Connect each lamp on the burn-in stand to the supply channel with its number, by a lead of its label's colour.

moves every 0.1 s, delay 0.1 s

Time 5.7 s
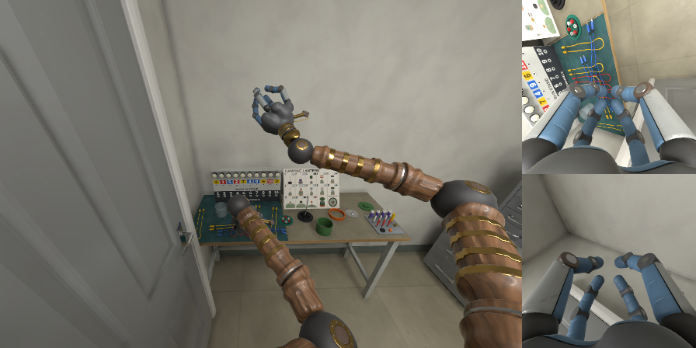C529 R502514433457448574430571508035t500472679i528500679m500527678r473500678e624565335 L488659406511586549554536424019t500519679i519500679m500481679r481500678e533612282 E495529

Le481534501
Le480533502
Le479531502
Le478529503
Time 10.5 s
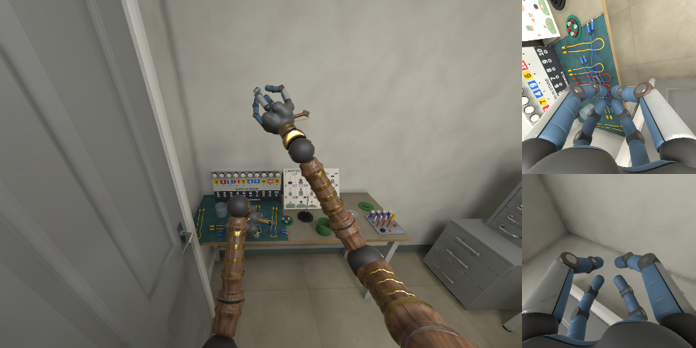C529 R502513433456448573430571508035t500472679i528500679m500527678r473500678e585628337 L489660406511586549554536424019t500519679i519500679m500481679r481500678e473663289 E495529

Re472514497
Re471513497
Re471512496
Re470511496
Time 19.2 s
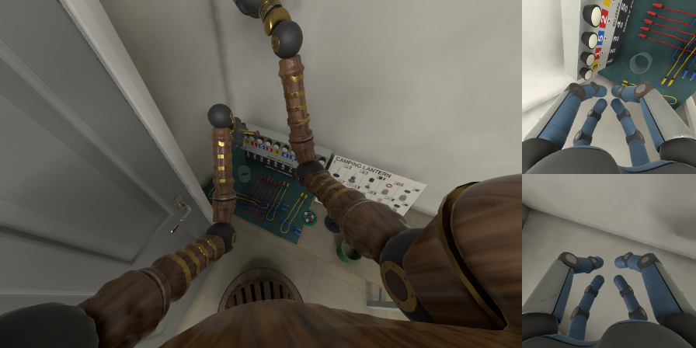C554 R483505437450448569429571502035t500472679i528500679m500527678r473500678e547630343 L472650409507586550561536429019t500519679i519500679m500481679r481500678e467654292 E490554

R501511494496500499500 L498505501500504502500
R503520491493501498500 L496509502500507503500
R505530489490502498500 L495512503500510504500
R505539486487501498500 L494516505501513506500
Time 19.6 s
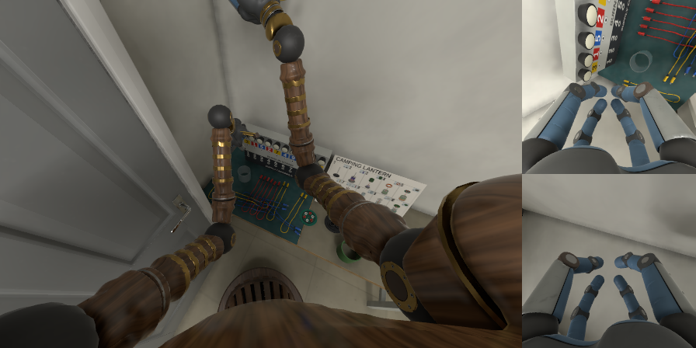C554 R484510436450453572430572498035t500472679i528500679m500527678r473500678e547633340 L471653410507587549555538426019t500519679i519500679m500481679r481500678e465654291 E490554

R506544485485501498500e497521480 L494518507501515507500
R507546485484502497500e496520480 L494520507500516507500
R507547485484502497500e499518481 L493520507501516507500
R507548485484502497500e501517482 L493520507501515507500
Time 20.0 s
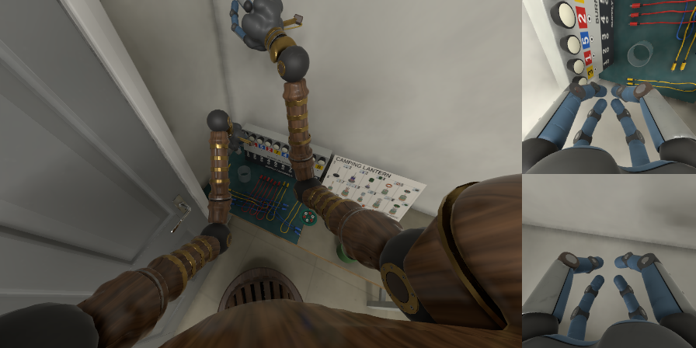C554 R487530430450471582432572484035t500472679i528500679m500527678r473500678e546643332 L469661413509587548533543416019t500519679i519500679m500481679r481500678e461656291 E490554

R507547485484502497500e502515483 L493520507501515507500
R508546485484502497500e502513485 L494520507501516507500
R508547485484501497500e502512486 L494520507500516507500
R507548485483501497500e502511486 L493520507500515507500
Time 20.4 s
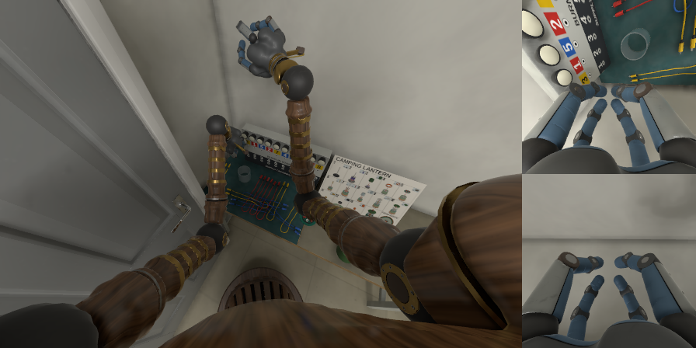C554 R491553425452493588434569469035t500472679i528500679m500527678r473500678e547651323 L467671417511588546507546411019t500519679i519500679m500481679r481500678e458656292 E490554

R507547486483502496500e502509487 L494519507501516507500
R508546486484502496500e502508487 L494520507501516507500
R508547486484502497500 L493520507501515508500
R507547486483502497500 L493519507501515508500
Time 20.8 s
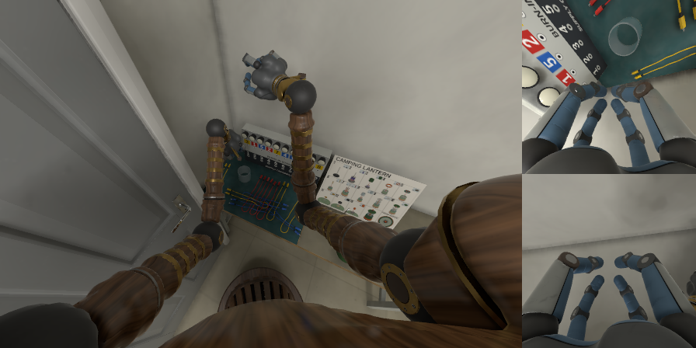C554 R495575419455517587436562455035t500472679i528500679m500527678r473500678e548656316 L464680421512589543480545413019t500519679i519500679m500481679r481500678e454656293 E490554

R507547486483501497500t500498500i502500500m500503501r497500501 L494520507500516507500
R507548486484502497500 L494520507500516507500
R506547487484503497500t500497500i503500500m500503500r497500500 L494519507501516507500
R502547488484504498500t500495500i506500500m500506500r494500500 L493519508501515507500
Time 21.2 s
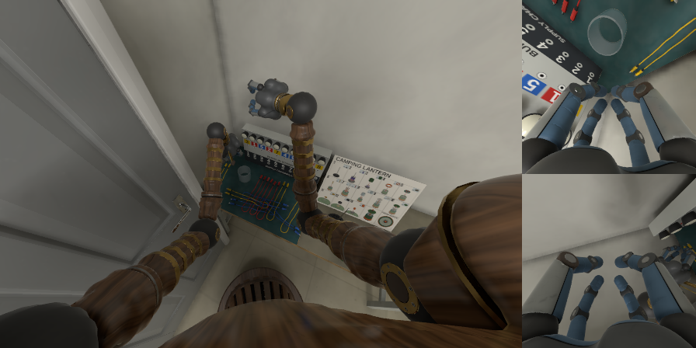C554 R499598413458539582437552443038t500471679i529500679m500529679r471500679e549661309 L461690425512591540454541421019t500519679i519500679m500481679r481500678e451655295 E490554

R497547490484505498500t500498500i502500500m500503500r498500500 L494520507501515507500
R491548493485507498500t500494500i507500500m500507500r493500500 L492521507501515507500
R487548494485508498500t500497500i503500500m500503500r497500500 L489523508501514507500
R484548494486509499500t500493500i508500500m500507500r492500500 L484525509500513506500
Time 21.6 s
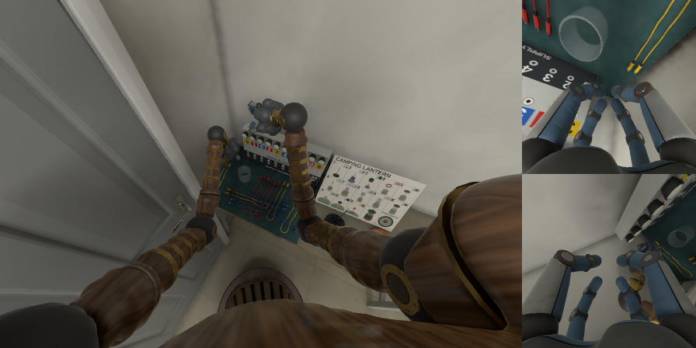C554 R498620409465558573433539437048t500466679i534500679m500534679r467500679e548664303 L458700428511592538433535435019t500519679i519500679m500481679r481500678e448653298 E490554

R483547495486510499500t500498500i502500500m500502500r497500500 L481526510500512506500
R483548496486510499500t500493500i507500500m500507500r493500500 L480525509501510505500
R483548496487510499500t500497500i503500500m500503500r498500500 L482522508501508503500
R484548495487510499500t500493500i507500500m500508500r493500500 L486516505501505502500
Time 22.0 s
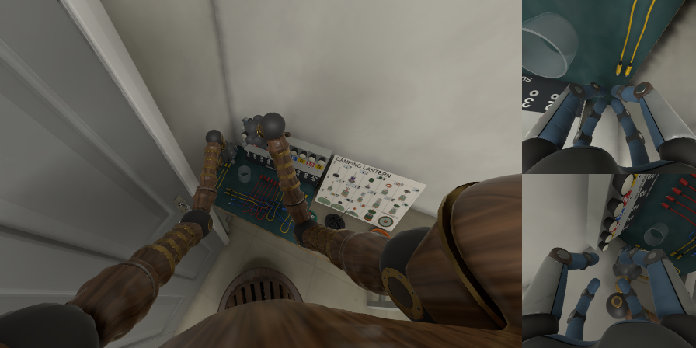C554 R492643407476574563424527440059t500460679i540500679m500539679r460500679e545665299 L451712433510593536419528449019t500519679i519500679m500481679r481500678e444650303 E490554

R484548495486510499500t500498500i503500500m500503500r497500500 L491510502501503502500
R485547496486510499500t500493500i507500500m500507500r493500500 L496504501
R484547496486510500500t500498500i503500500m500502500r497500500
R484548496487510500500t500493500i507500500m500507500r493500500 L501498499500500500500
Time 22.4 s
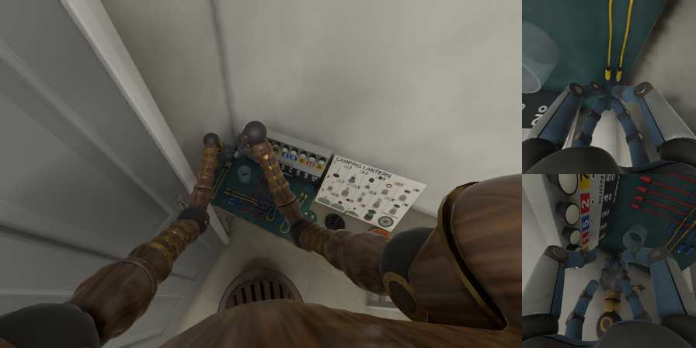C554 R485665405487586549416516449072t500454679i546500679m500546679r454500679e542664299 L446717435509593537415527454019t500519679i519500679m500481679r481500678e442648304 E490554

R485548497487510500500t500498500i502500500m500503500r497500500e486495507
R486546498487509500500t500493500i507500500m500507500r493500500
R487544500487508501500t500498500i503500500m500503500r498500500
R490541506487506502500t500493500i507500500m500507500r493500500
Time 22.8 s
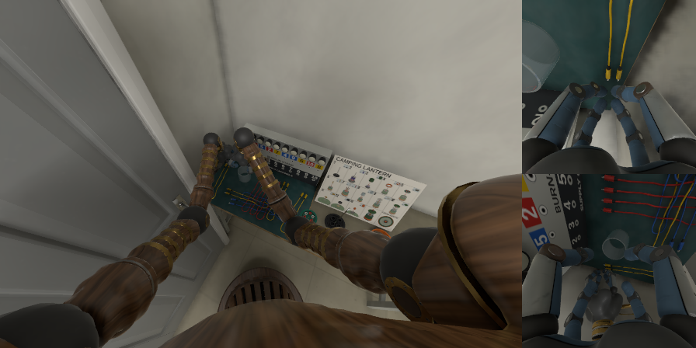C554 R478687403493595532409507460084t500448679i551500679m500552679r448500679e537662301 L447717435509593537415527454019t500519679i519500679m500481679r481500678e442648305 E490554

R493537510487504503500t500490500i511500500m500511500r489500500
R497529513489502504500t500487500i513500500m500513500r486500500
R500523513491501505500
R501515510494500504500r495500500 L500499498
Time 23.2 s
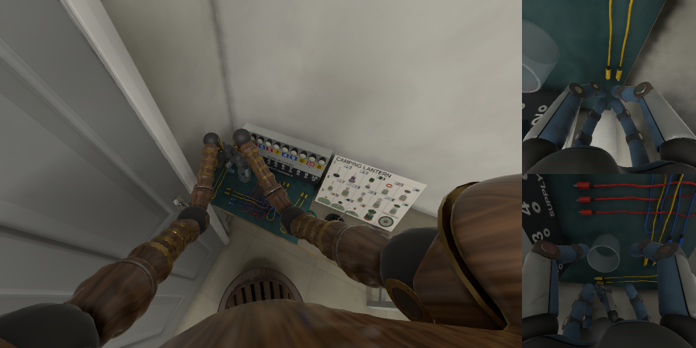C554 R475704407492599513406497466106t500437679i563500679m500563679r437500679e533657309 L447717435509593537415527454019t500519679i519500679m500481679r481500678e442648304 E490554

R501508506496500503500
R500503502
R500500500
hold
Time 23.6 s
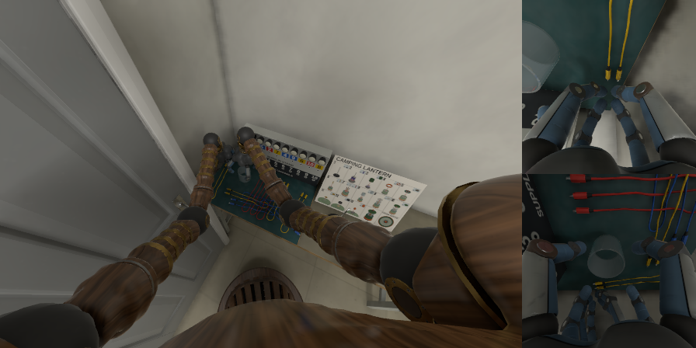C554 R475709410488599506406490467115t500433679i567500679m500567679r433500679e532654314 L447717435509593536415527454019t500519679i519500679m500481679r481500678e442649304 E490554

hold
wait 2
R501499499 L501499499
R502500499 L502498499
hold
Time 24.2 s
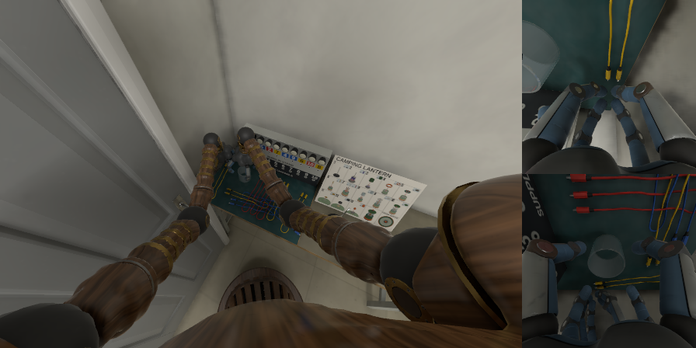C554 R475709410488599506406490467115t500433679i567500679m500567679r433500679e533654314 L447717435510593536415527454019t500519679i519500679m500481679r481500678e442649304 E490554

R501499499
hold
hold
R500505500
R500512500t500503500i497500500m500497500r503500500
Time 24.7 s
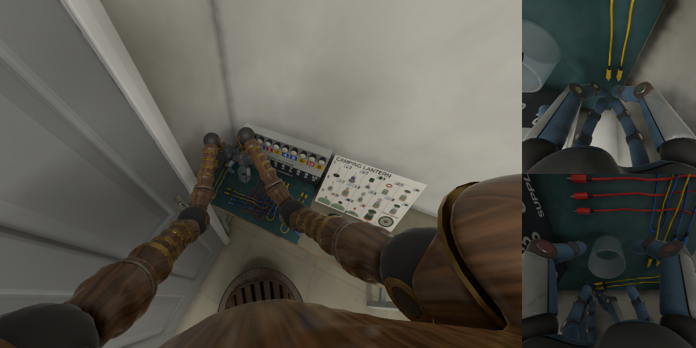C554 R475710410488599506406490467115t500432679i567500679m500567679r433500679e533654314 L447717435510593536415527454019t500519679i519500679m500481679r481500678e442648304 E490554

R500519500t500505500i495500500m500495500r505500500
R500522501t500505500i495500500m500495500r505500500
R500518500t500505500i495500500m500495500r505500500
R500511499t500503499i496500499
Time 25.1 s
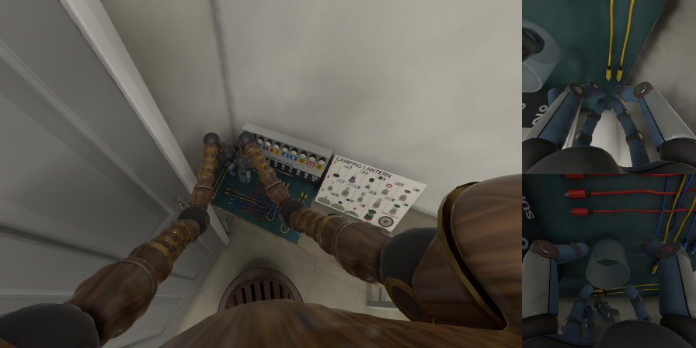C554 R475719411488599506406490467106t500437679i563500679m500563679r437500679e533654314 L447717435509593536415527454019t500519679i519500679m500481679r481500678e442648304 E490554

R501505499t500506499i491500498m500491498r509500498
R501501499500499501500t500504500i495500500m500496500r504500500
Rt500504500i496500500m500496500r504500500
R501499499500500500500t500504501i497500501m500497501r504500501
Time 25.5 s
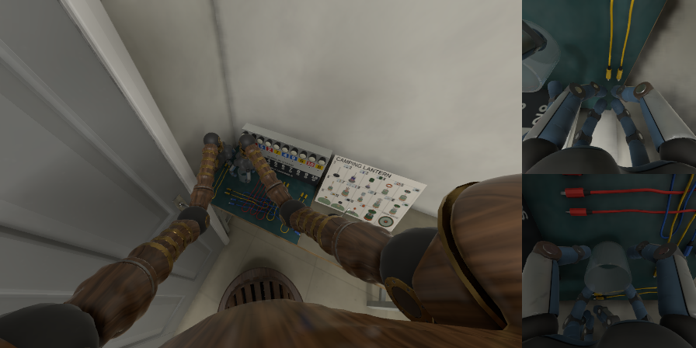C554 R475721411487599506406490466094t500443678i556500678m500556678r443500678e533654314 L447717435510593536415527454019t500519679i519500679m500481679r481500678e442648304 E490554

Rt500504500i496500500m500496500
Rt500504500i496500500m500495500r505500500
Rt500505500i495500500m500495500r505500500
Ri495500500m500495500r505500500
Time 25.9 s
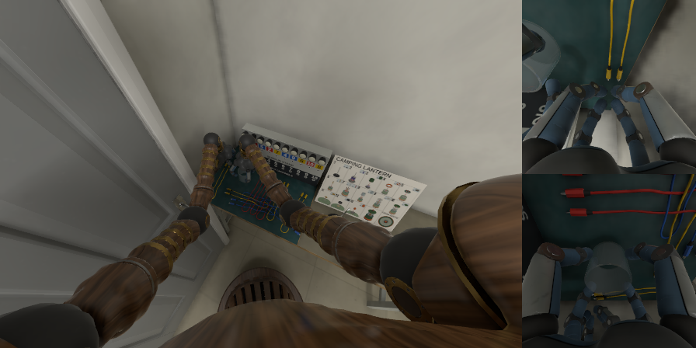C554 R475721411487599506406490467084t500448679i552500679m500552679r448500679e533654314 L447717435510593536415527454019t500519679i519500679m500481679r481500678e442648304 E490554

Rt500504500i496500500m500495500r505500500
R500498499t500499500i495500500m500495500r505500500
R500495498t500499500i500500501m500495500r500500499
R501490497t500504499i495500499m500496499r505500498
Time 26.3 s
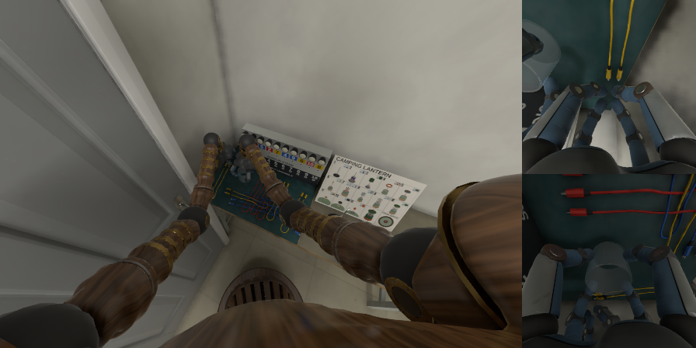C554 R475720411487599506406490467077t500450679i548500679m500547679r452500679e533654314 L447717435510593536415527454019t500519679i519500679m500481679r481500678e442648304 E490554

R505486493t500509497i489500496m500490496r511500496 L500499499
R510483488t500512496i484500494m500486494r516500495
R517486479t500511497m500486495
R524491470
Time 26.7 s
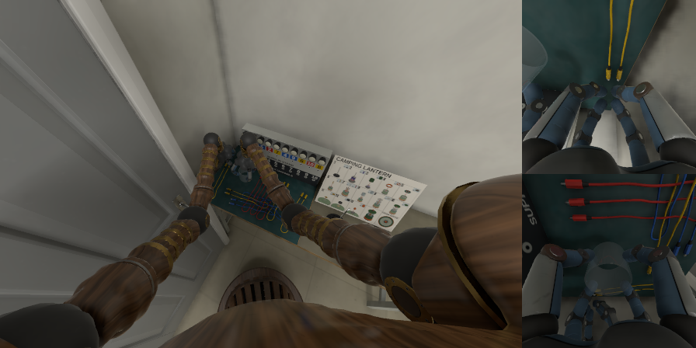C554 R478714407487599506406490466074t500452678i547500678m500545678r453500678e535656311 L447717435510593536415527454019t500519679i519500679m500481679r481500678e442648304 E490554

R530496463
R533499459
R534501458
R533501458
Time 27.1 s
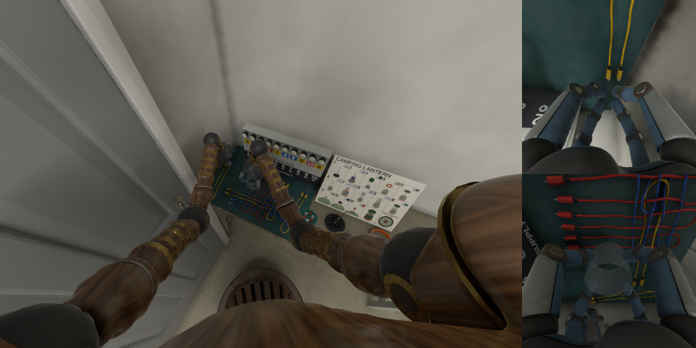C554 R491713391487599507406490467073t500452679i546500678m500545678r453500678e543666296 L447717435510593536415527454019t500519679i519500679m500481679r481500678e442648304 E490554

R533501458499500499500
R533501458
R533500458
R534500458
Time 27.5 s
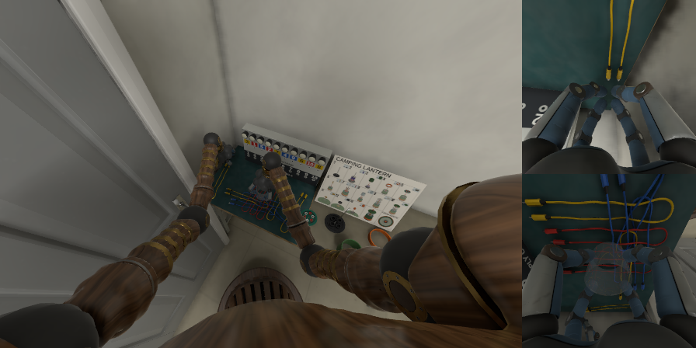C554 R506713373487599507406490467073t500452679i546500678m500545678r453500678e551673277 L447717435510593536415527454019t500519679i519500679m500481679r481500678e442648305 E490554

R534501459
R534501459
R533500458
R533500458
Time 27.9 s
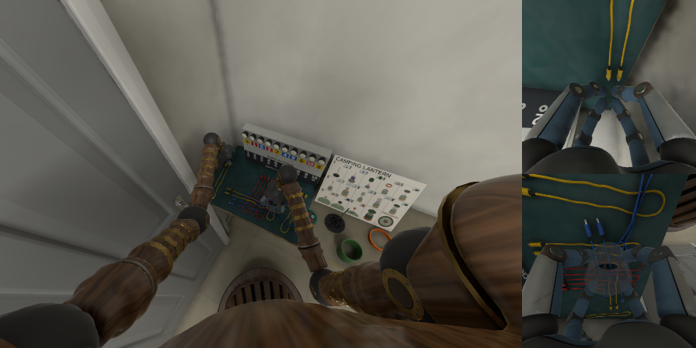C554 R521713355487599506406490467073t500452679i546500678m500545678r453500678e557675258 L447717435510593536415527454019t500519679i519500679m500481679r481500678e442648305 E490554

R534501459 L500499499
R533501460
R535501463
R538501467
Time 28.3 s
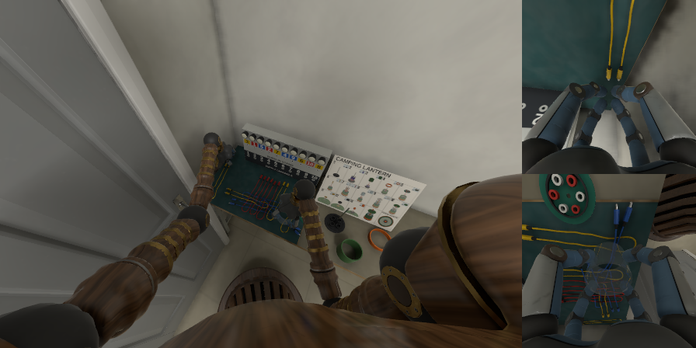C554 R536714338487599506406490466073t500452679i546500678m500545678r453500678e562674237 L447717436510593536415527454019t500519679i519500679m500481679r481500678e442648305 E490554

R540502470
R541502473
R541502474
R541503474
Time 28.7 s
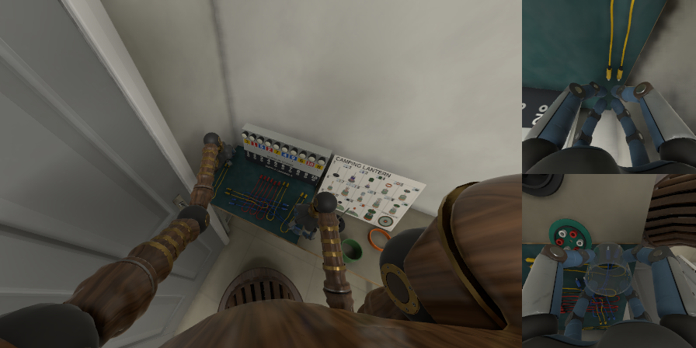C554 R554714326487599506406490466073t500452679i546500678m500545678r453500678e565670221 L447717436510593536415527454019t500519679i519500679m500481679r481500678e442648306 E490554

R541502474
R540502474
R535505477i486500496r515501496
R528507482
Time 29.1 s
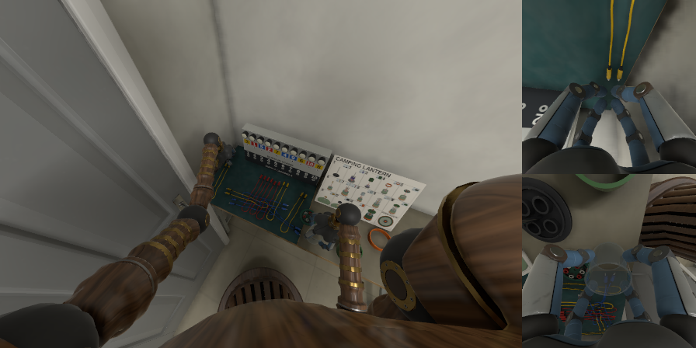C554 R572716315487599506406490467073t500452679i546500678m500545678r453500678e566666210 L447717436510593536415527454019t500519679i519500679m500481679r481500678e442648306 E490554

R517509489
R507510494
R502507497
R500503499
